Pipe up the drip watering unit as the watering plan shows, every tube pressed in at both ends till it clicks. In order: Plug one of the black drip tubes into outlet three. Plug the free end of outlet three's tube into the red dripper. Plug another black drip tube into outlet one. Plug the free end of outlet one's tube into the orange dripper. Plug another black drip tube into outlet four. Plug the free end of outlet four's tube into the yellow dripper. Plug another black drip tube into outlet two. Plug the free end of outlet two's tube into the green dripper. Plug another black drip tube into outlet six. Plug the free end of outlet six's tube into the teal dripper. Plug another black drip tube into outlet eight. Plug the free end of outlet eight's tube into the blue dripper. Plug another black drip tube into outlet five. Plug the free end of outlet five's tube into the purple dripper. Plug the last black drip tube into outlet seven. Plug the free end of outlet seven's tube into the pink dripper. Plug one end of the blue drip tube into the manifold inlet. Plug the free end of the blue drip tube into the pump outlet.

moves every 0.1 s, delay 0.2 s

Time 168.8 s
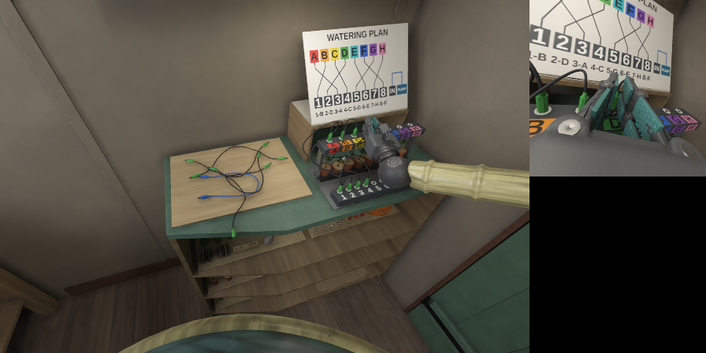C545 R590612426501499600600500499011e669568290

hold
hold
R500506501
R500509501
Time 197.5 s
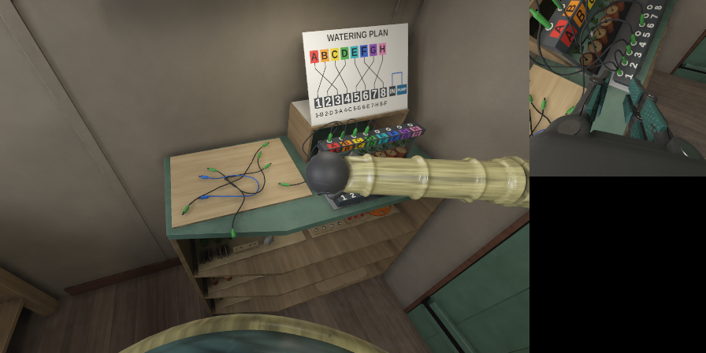C545 R549629373534579550536538415035e648580319

R477506519491512511506e481517517
R478508522491511511500
R480509523491511511506
R479509524492512511500
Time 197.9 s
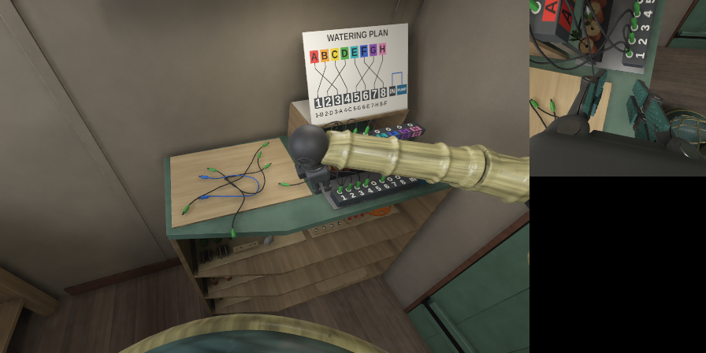C545 R539632382528591532514529405048e638587327

R479509523492512511506
R479510523491511511500
R480511523491511512506
R481513522492511511500
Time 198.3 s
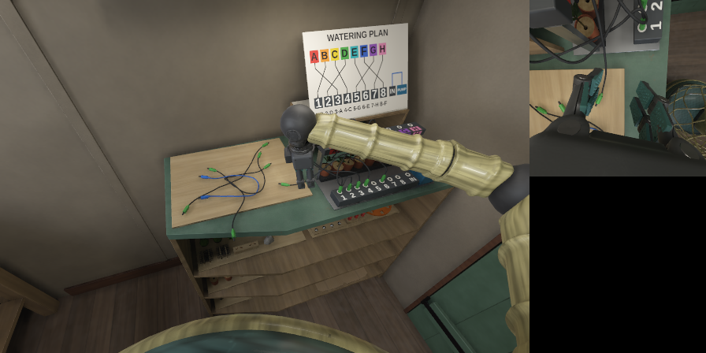C545 R530636393516598515492516402061e630593333

R484516519493511510500
R488520513494509509500e490523502
R495523506496507507500
R499519502498504504500
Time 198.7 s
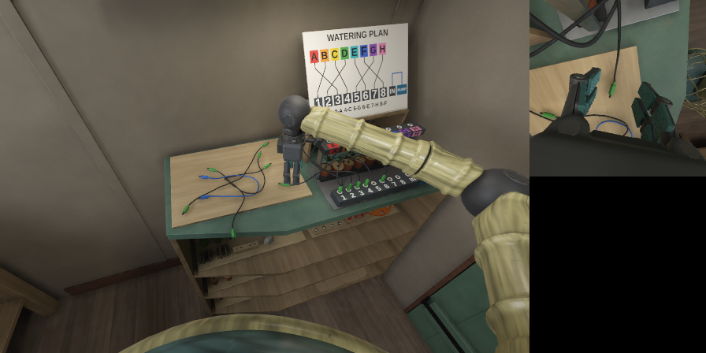C545 R524644400503600502476503403064e623601335

R500511500499502502500
R499506499499501501500
hold
hold
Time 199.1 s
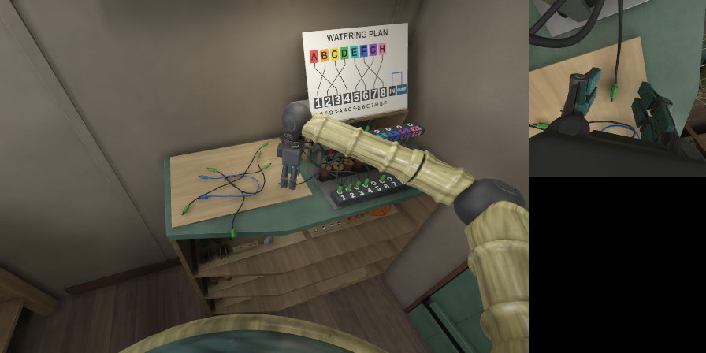C545 R524649400500600500473500404064e623605335

hold
hold
R500510501501500500481
R501520501501501500500
R501519500
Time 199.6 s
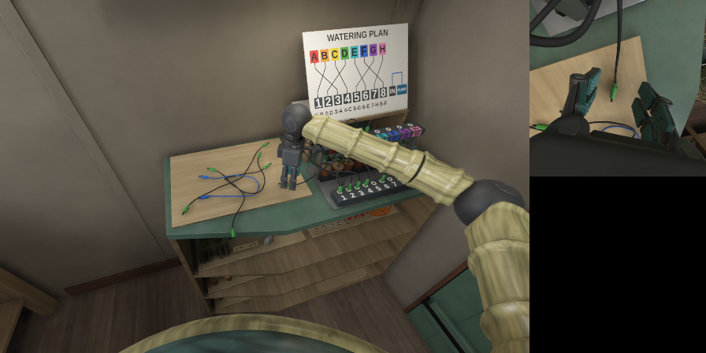C545 R524652400500600500473500404059e623606334

R500511500
R499505500
R499503500
R500502500500500500460
